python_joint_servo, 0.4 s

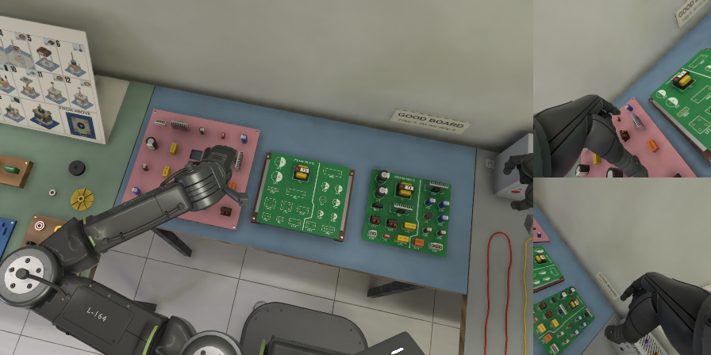R joints 153 59 -121 121 102 -69 44, 439 -199 356, 0 0 -100, 97 26 0, 29, tips 13 10 104, 12 68 105, 6 37 63, -8 34 56, -18 32 50. L joints 88 84 -93 134 55 -64 58, 439 297 127, 0 0 -100, -100 0 0, 60, tips 13 11 103, 13 -88 104, 5 -37 62, -9 -34 56, -18 -33 50. Torso joints 669. Base. Camera 152 145 1009, 31 7 -95, 22 -98 0
right.servo_j([2.665, 1.031, -2.114, 2.115, 1.789, -1.205, 0.768])
right.gripper.move(0.029)
right.move_thumb(0.013, 0.010, 0.104)
right.move_index(0.012, 0.068, 0.105)
right.move_middle(0.006, 0.037, 0.063)
right.move_ring(-0.008, 0.034, 0.056)
right.move_little(-0.018, 0.032, 0.050)
left.servo_j([1.528, 1.468, -1.622, 2.333, 0.969, -1.112, 1.007])
left.gripper.move(0.060)
left.move_thumb(0.013, 0.011, 0.103)
left.move_index(0.013, -0.088, 0.104)
left.move_middle(0.005, -0.037, 0.062)
left.move_ring(-0.009, -0.034, 0.056)
left.move_little(-0.018, -0.033, 0.050)
torso.move(0.669)
base.move(0.000, 0.000, 0.000)

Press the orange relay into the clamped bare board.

right.gripper.move(0.030)
right.move_middle(0.006, 0.037, 0.062)
right.move_ring(-0.008, 0.034, 0.055)
right.move_little(-0.018, 0.033, 0.050)
left.servo_j([1.502, 1.464, -1.639, 2.328, 0.929, -1.087, 1.025])
left.gripper.move(0.044)
left.move_thumb(0.013, -0.002, 0.104)
left.move_index(0.013, -0.075, 0.105)
